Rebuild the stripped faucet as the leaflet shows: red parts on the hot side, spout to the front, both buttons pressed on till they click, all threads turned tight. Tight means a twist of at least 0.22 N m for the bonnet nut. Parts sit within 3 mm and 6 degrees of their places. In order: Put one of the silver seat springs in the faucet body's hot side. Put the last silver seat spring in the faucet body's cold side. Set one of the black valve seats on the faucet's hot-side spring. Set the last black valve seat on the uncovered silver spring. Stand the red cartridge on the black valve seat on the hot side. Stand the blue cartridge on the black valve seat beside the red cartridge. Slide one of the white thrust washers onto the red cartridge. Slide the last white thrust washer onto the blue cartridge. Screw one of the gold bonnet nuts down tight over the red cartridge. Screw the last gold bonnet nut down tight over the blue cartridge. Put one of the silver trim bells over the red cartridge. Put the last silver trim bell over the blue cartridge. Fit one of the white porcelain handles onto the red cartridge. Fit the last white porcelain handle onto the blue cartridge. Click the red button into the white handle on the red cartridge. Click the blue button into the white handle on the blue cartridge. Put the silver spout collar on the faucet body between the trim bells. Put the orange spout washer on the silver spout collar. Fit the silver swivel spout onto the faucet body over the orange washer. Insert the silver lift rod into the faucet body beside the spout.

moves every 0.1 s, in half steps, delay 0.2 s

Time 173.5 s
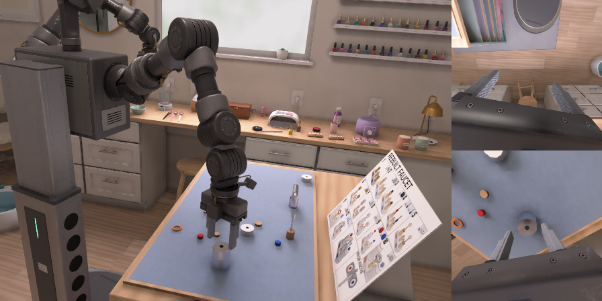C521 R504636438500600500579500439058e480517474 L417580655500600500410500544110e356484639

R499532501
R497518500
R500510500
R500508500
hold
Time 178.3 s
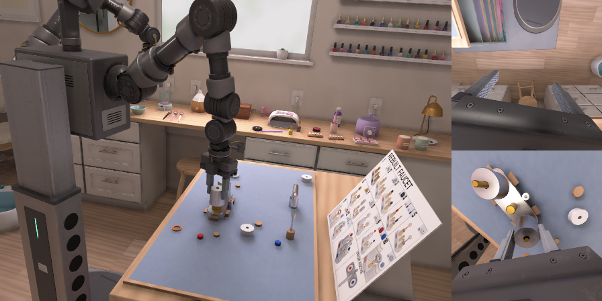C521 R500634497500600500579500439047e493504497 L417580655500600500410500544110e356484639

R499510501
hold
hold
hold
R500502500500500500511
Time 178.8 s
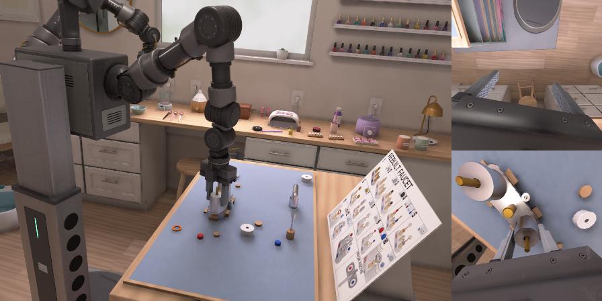C521 R500638497500600500579500439047e494507496 L417580655500600500410500544110e356484639

hold
hold
hold
R500500500
R500484500
R500464500
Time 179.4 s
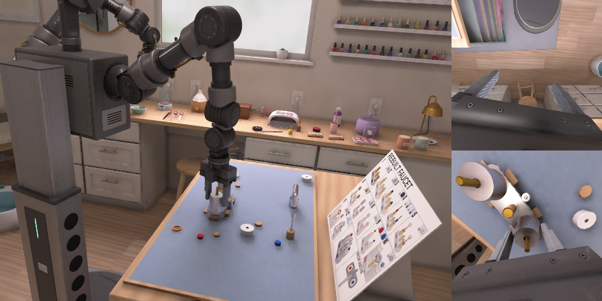C521 R500637497500600500579500439058e494507496 L417580655500600500410500544110e356484639

R497440500
R497426500
R497434500
R497456500
R500480500
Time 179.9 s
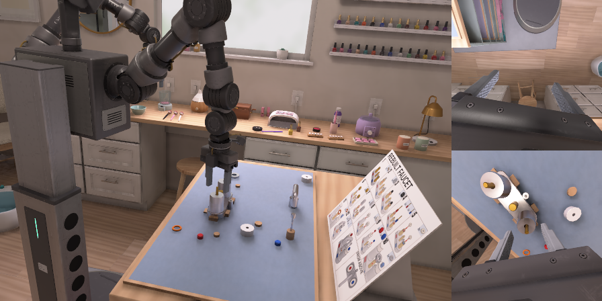C521 R500622497501600500579499439058e484493501 L417580655500600500410500544110e356484639

hold
hold
hold
B501500500
B510500500
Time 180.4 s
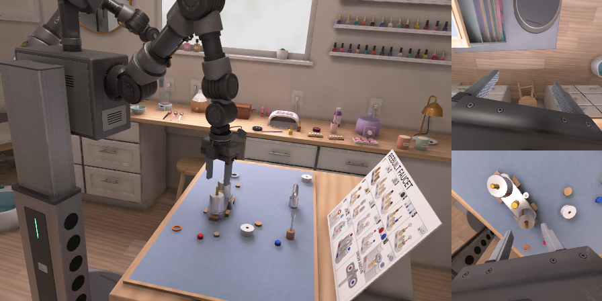C521 R500619497500600500579500439058e482490502 L418580655500600500410500544110e356484639

B524500501
B538500502
R506504511499500501500 B545500503
R505502510 B545500503
B536500502
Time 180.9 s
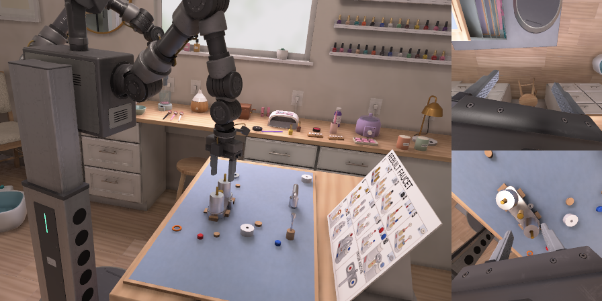C521 R506620510500600500579500439058e488490515 L424580668500600500410500544110e362484652

B519500501
hold
hold
hold
hold
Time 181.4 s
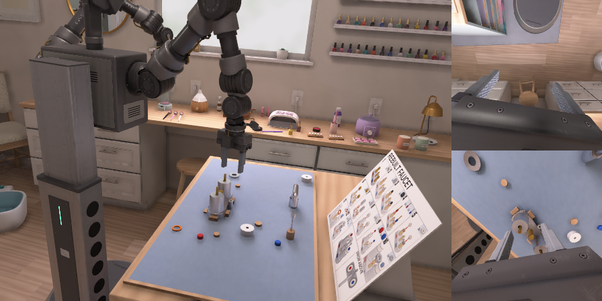C521 R511619519500600500579500439058e493490525 L427579677500600500410500543110e366484661

hold
hold
hold
hold
hold
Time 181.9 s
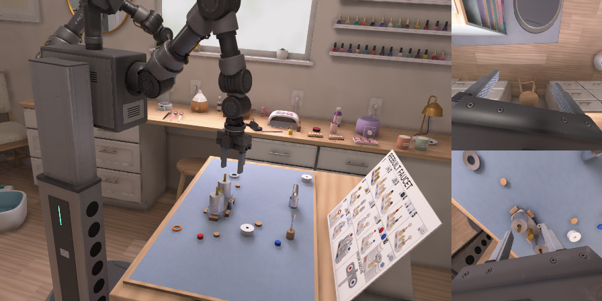C521 R511619520500600500579500439058e493490525 L428580677500600500410500544110e366484661

hold
R510488510
R523478516
R548486531500498500500
R571504544500496500500
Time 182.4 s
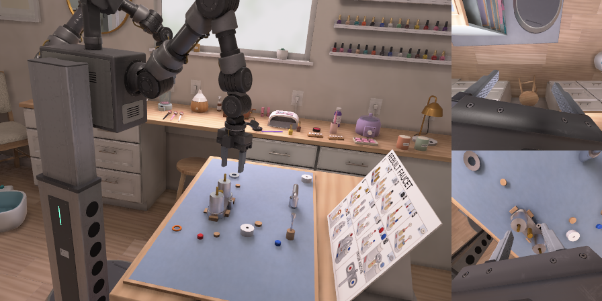C521 R513617521500600500579500439058e492489527 L428580677500600500410500544110e366484661

R583518552500494500500
R587526553500494500497
R587528556500494500500
R586528555500494500500
R583526555501494499500
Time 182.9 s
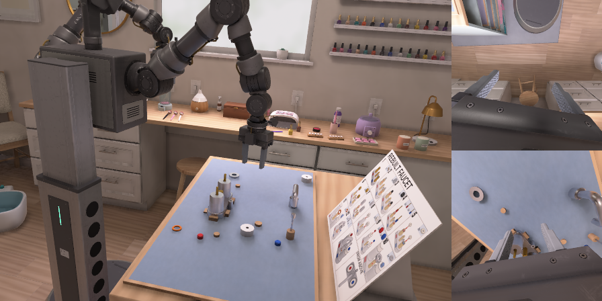C521 R535621534499600500582500443055e504495535 L428580677500600500410500544110e366484661

R583526555501494499500
R586526555e542540537
R587528553499494499500
R587528553499494499500
R586526555501494499500
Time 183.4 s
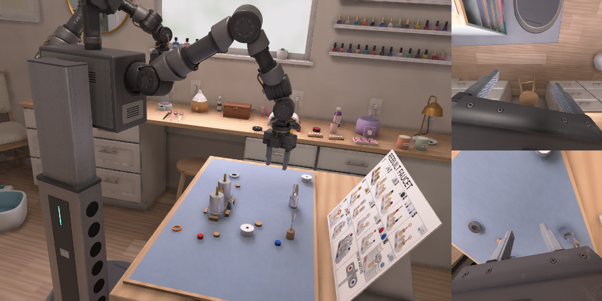C521 R558627549499600500585500447055e518508544 L428580677500600500410500544110e366484661

R586526555501494499500
R586528555501494499500
R583530552500494497500
R575530548
R554532536501496499500
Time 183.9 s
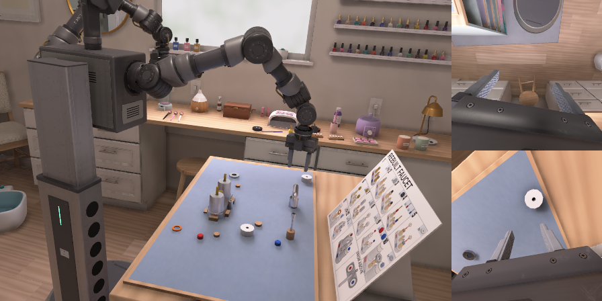C521 R581634564499600500588500452055e528525556 L428580677500600500410500544110e366484661

R530530520
R513518507
hold
R499502501
hold
